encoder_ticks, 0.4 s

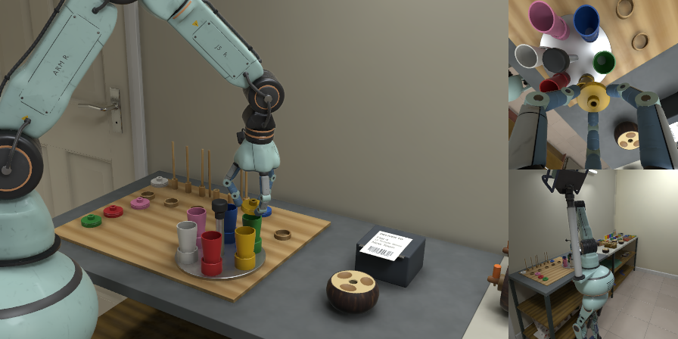R joints 37 26 107 12 47 18, 389 -256 160, 3 11 -99, 44 -89 -8, 44, tips 0 -30 146, 27 15 146, -26 15 146. Torso joints 317. Base. Camera -617 -914 683, 79 51 -35, 55 -84 1
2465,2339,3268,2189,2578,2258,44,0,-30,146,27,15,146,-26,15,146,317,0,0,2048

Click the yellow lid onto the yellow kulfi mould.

2498,2337,3322,2211,2543,2198,29,0,-19,142,12,7,141,-12,6,140,317,0,0,2048
